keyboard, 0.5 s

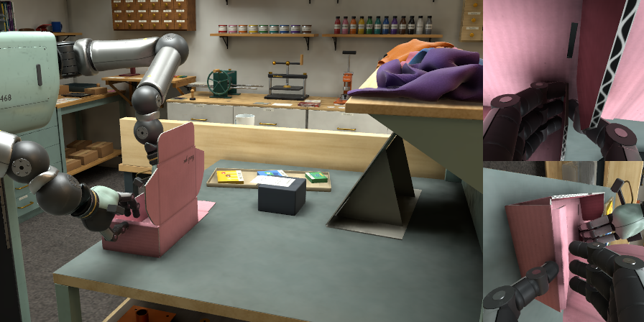R -260 411 1024, 29 52 80, 14 -85 51, 11, tips 0 -14 144, 23 15 146, 0 14 146, -23 13 146. L -158 476 1230, 36 92 -13, 28 3 96, 0, tips 0 10 145, 23 -5 142, 0 -6 146, -23 -7 146. Base. Camera 1352, 0 26 96, 100 0 0

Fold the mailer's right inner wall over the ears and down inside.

R> a1 f16 s2 z5 thumb 0 -7 3 index 0 1 1 middle 0 2 1 ring 0 3 1
